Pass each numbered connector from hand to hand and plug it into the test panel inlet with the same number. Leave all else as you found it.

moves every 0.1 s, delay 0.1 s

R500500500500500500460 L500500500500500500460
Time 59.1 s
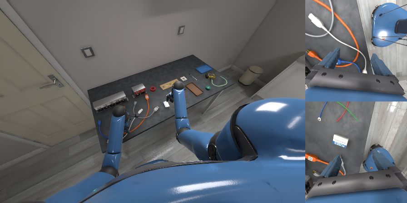C554 R545685377500600507574505432094e548650297 L456689330505600505503505400094e448654251

R490500498500498500460 L493495502503504502500
R474499496501495500460 L481487505507511504500
R460499495501492499500 L473482507509516506500
R452499494501490499500 L471481507509517507500
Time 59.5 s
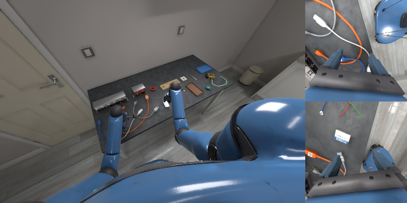C554 R537685376500600508577505436094e545650296 L451685331502599512491512401071e447655250

R448499493501489500500 L471481507509517508500
R448499493501489500461 L472481508509517509500
R449499493501490500500 L472480508509517510500
R450499493501490500500 L472480508509517510500
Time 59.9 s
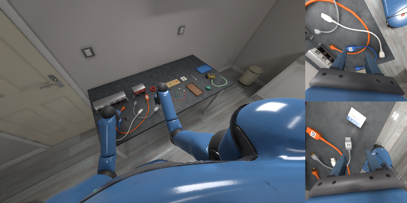C554 R515685374500600509586504450051e539650295 L439677335495596526464522409054e445655248

R449499493501489500500 L472480507508517511500
R448499494501489500500 L472480508508516512500
R448499494501490500500 L472480508508516512500
R449500493501490499500 L472480507507515512500
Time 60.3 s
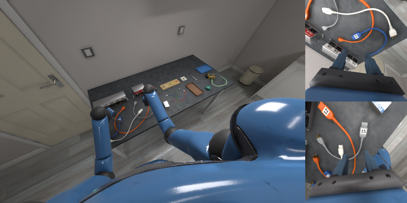C554 R492684371499599510593504465048e530648297 L426668338488591540439525425054e443655247

R449499493502489499500 L472479507507515513500
R449499493502489500500 L472479508507515514500
R449499493501490500500 L472480507507514515500
R449499493501490499500 L471479507506514515500
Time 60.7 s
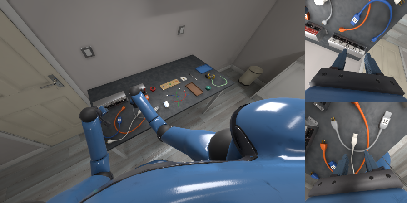C554 R469685368499599512598503480048e520643299 L413659342481583553419517444054e441655247

R449499494501489499500 L471479507506514516500
R449499494501489500500 L472479508506513516500
R449498493501490500500 L473480507505512516500
R449499493502490499500 L473480506505511516500
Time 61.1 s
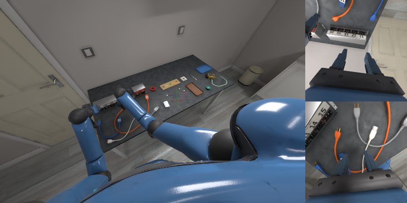C554 R447684365499599514600502496048e507635302 L401649345475572565407501464054e439655247

R452499494502490499500 L481485504504508512500
R458498495501491500500 L492493502
R472498497501494500500
R489499499 L501500500500500501500
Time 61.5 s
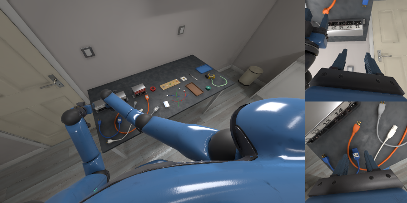C554 R427684363499599515599500510048e492622305 L394645347472565570405489472054e437655248

R499500500
L501499500
hold
hold
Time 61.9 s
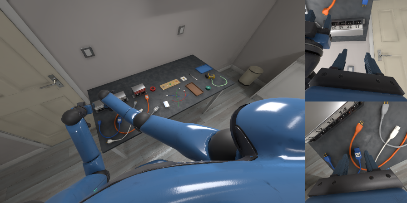C554 R425684363498599516599500511048e490619305 L394645347471565570405488472054e437655247

hold
R500505500e500505501 L500505500e500505500
R500512500e500513500 L500513500e500513500
R500520500e500519500 L501520500e500519500
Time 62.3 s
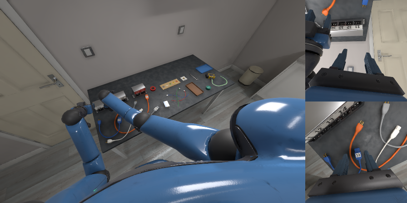C554 R426684363498599516599500511048e490619305 L394645347472565570405488472054e437654248

R500525500e500520501 L500525500e501521498
R500525500e500519501 L500525500e501521497
R500520500e500519500 L500521499e500520499
R500518500e500520500 L500518499e500520501
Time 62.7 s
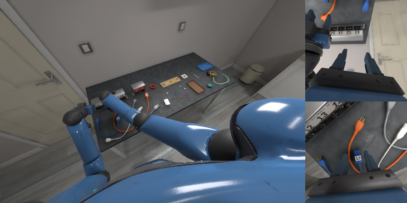C554 R426686363498599516599500511048e490618305 L394647347472565570405488472054e438654246

R500519500e500521500 L500519499e499520501
R500518500e500521500 L500518500e499520502
R500513500e501521500 L500513500e498519504
R500506500 L501506500
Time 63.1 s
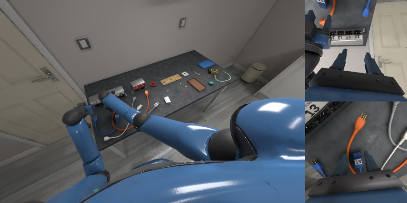C554 R425685363498599516599500511048e490618305 L394646347472565570405488472054e437654247

L501501500
hold
hold
hold
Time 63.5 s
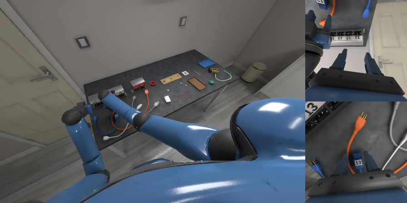C554 R425684363498599516599500511048e490619305 L394645347471565570405488472054e437655248

R500511499499498500488
R500521499499496500500
R500522499499496500500
R500518499
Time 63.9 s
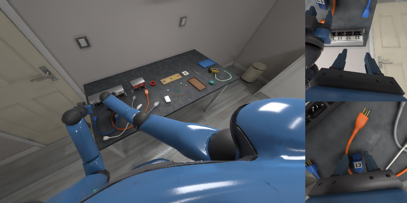C554 R425690362498599514599500515048e489618306 L394645347472565570405488472054e437655247

R500515499
R500512499
hold
R500501500
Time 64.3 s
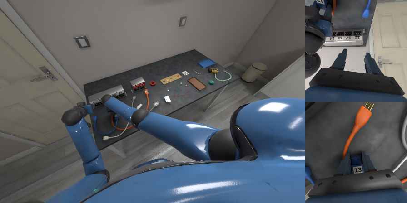C554 R425696362498599514599500516036e488615307 L394645347471565570405488472054e437655247

R500501500500499500464
R500501500
hold
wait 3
R500489500 L510502489500499500500
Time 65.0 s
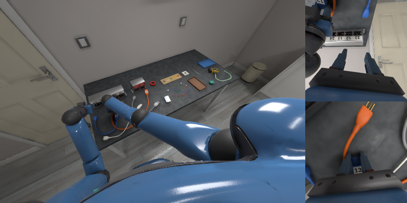C554 R425696362498599514599500517028e487615307 L394645347471565570405488472054e437655247

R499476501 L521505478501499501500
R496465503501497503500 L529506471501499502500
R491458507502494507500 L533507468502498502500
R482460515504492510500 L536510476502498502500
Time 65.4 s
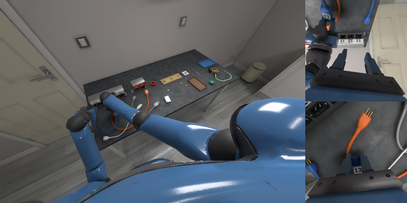C554 R424687363495599515598502518028e490619305 L402647339470564570405487471054e443657237

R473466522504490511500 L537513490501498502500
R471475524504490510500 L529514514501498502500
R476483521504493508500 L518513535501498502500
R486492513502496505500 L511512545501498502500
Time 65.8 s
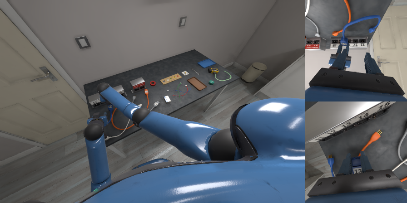C554 R414672372479596519594514532028e488614310 L417652335465561571407485467054e446657226

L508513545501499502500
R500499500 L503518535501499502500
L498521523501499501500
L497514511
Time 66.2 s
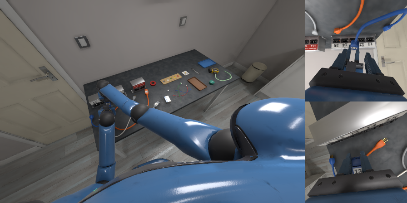C554 R411670374474594520592518536028e488610311 L420658353461559570408482464054e446657238

hold
hold
hold
L496510506
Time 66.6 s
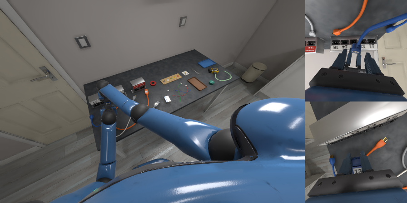C554 R411670375474594520592518536028e488610312 L420662356461559571408482464054e446656240

L492519512499500499495
L490519514498500499500
L490514514498500499500
L492509513
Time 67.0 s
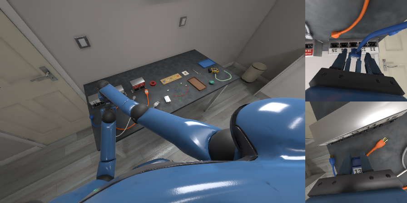C554 R411670375474594520592518536028e487610312 L417668360461560570408482464054e445656243

L495505511
L498501506
hold
hold
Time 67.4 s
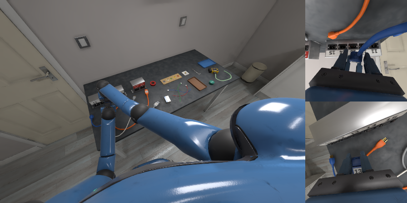C554 R411670374474594520592518536028e487610311 L414671365462561569408483464049e444655247

L500500500500500500460
L500500500500500500460
L500499500500500500460
hold
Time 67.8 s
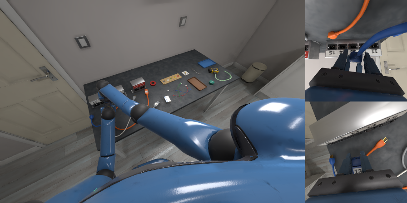C554 R411670375474594520592518536028e487610312 L414671365462561569408483464049e444655247

hold
L501500500500500500462
hold
hold
L500499499
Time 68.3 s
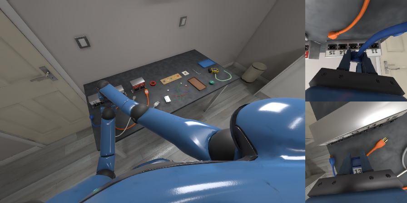C554 R411670375474594520592518536028e487610312 L414671365462561569408483464033e444655247

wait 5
R501500500500500500521
hold
hold
hold
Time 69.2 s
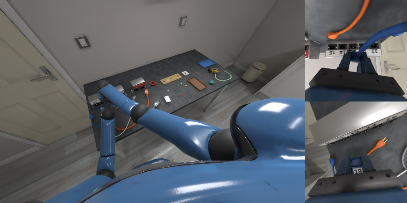C554 R411670375474594520592518536042e488610312 L414671365462561569408483464033e444655247

hold
hold
R500495505500502501500 L499504507500498498500
R501487516498507501500 L497511519500495494500
R507485521495514502500 L495521527499493490500
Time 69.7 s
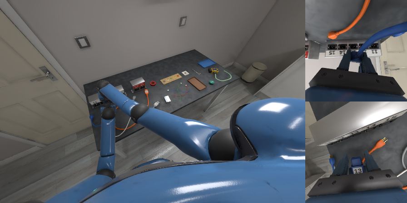C554 R411669375474594520592518535049e488610312 L414672366462562569408484463033e444655249

R518490517492521503500 L493530529499492487500
R527498511491526504500 L494532524499493489500
R529500506491528504500 L495527515499496494500
R530501503491528504500 L497518506500498498500
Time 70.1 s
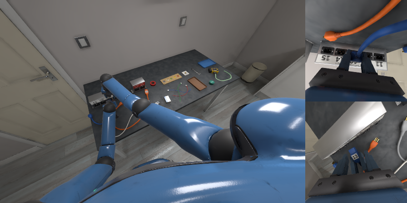C554 R418665382475595518597525504049e491608316 L411684378465569564412498453033e442651261

R531502502491528503500 L499508501
R531503502490528503500
R530503503491528503500
R530504503491529502500
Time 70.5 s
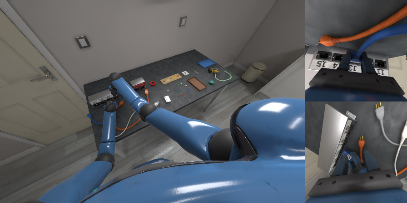C554 R431666384477596515587527460049e498617317 L410689380465569563412500452033e441650264

R530503503491529502500
R530503503491528502500 L501499499
R530503502491528502500
R530503502492528502500
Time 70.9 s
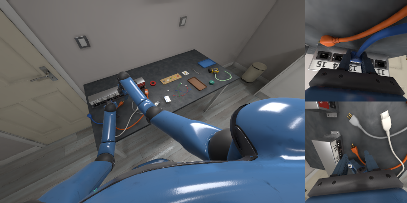C554 R445668385479597512560522423049e505624316 L410689380465569563412500452033e441650263

R530503502492529501500
R530503503492529501500
R530503503492528501500
R530503502492528500500
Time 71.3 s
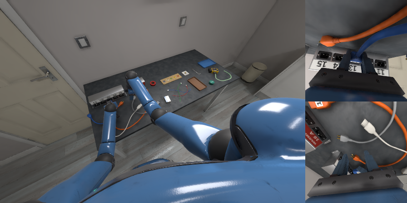C554 R458669387480598509520513403049e512628316 L411689380465569563412500452033e441650263

R530502503493529500500
R530503502493529500500
R530503502492529500500
R530503503493529500500
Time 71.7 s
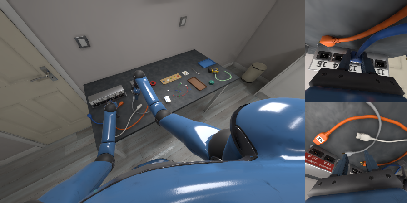C554 R471670388483598505476501403049e518632316 L411689380465569563412500452033e441650263

R531503503493529499500
R530503502493529499500
R530502503494529499500
R523502502495522499500
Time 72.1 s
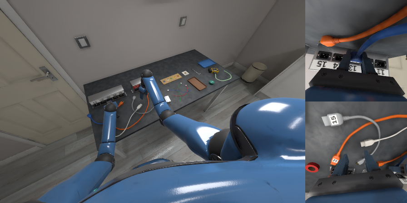C554 R484672389485599502436492423049e524634317 L411689380465569563412500452033e441650263

R511501500497510499500
hold
hold
hold
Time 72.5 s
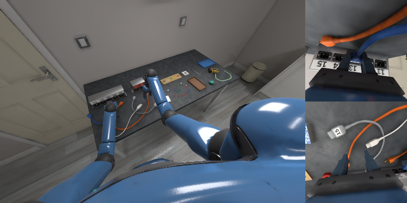C554 R491672389486599500422489438049e527634317 L410689380465569563412500452033e441650263

hold
L500499500
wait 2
L498499503
L496499506
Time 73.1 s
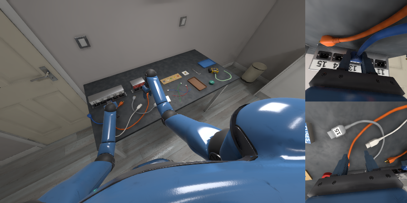C554 R491672389486599500422489438049e527634317 L410689380465569563412500452033e441650263

L496499506
L497499505
L497499505
L497499504
